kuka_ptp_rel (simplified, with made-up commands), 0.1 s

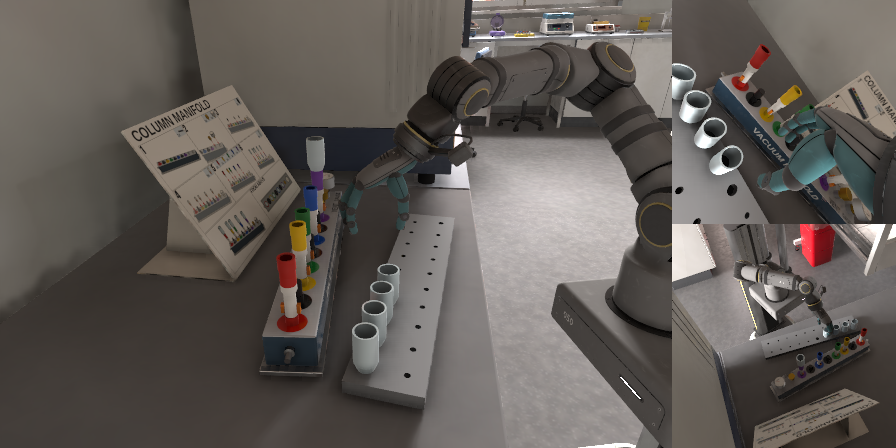R joints -99 -50 -76 107 -72 60 42, 510 -48 138, 1 -1 -100, 100 -9 1, 56, tips 12 5 104, 20 73 105, 6 73 105. Torso joints 458. Base. Camera 614 532 431, -7 -89 -44, -99 10 -4

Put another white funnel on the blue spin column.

PTP_REL {A1 -0.20, A2 0.58, A3 -0.86, A4 1.96, A5 -1.08, A6 -1.43, A7 2.32}
GRIP(56.0)
